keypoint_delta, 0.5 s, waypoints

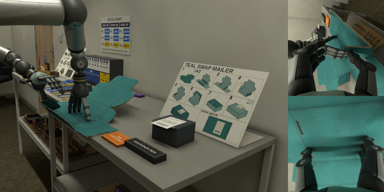R -278 350 1105, 1 100 2, -63 -1 78, 126, tips 0 -76 145, 23 74 147, 0 74 147, -23 73 146. L -412 265 1137, 78 41 -47, -35 91 21, 59, tips 0 39 145, 23 -38 147, 0 -38 147, -23 -38 146. Base. Camera 367, 1 22 97, 100 -4 0

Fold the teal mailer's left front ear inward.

R498514497495499504505501491t500514505i500484504m500496501r500498501 L482507528503495498499503501t500499500i500500500m500500500r500501501 B500500500
